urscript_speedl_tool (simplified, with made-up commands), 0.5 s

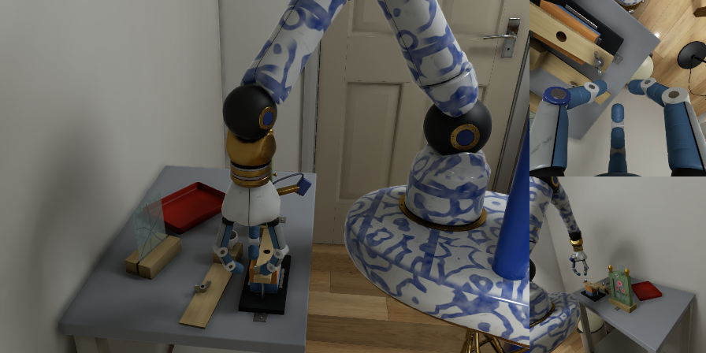R -20 484 646, 0 100 0, -6 0 -100, 32, tips 0 -24 146, 21 12 146, -21 12 146. Base. Camera 608, 0 46 89, 100 0 0

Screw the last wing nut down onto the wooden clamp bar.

speedl(in_tool([-0.162, -0.107, 0.095, 0.00, -0.02, 0.71]), a=5)
rq_move(196)
set_thumb([0.000, -0.004, 0.002])
set_index([0.004, 0.002, 0.002])
set_middle([-0.002, 0.002, 0.002])
set_base([0.000, 0.000, 0.000])
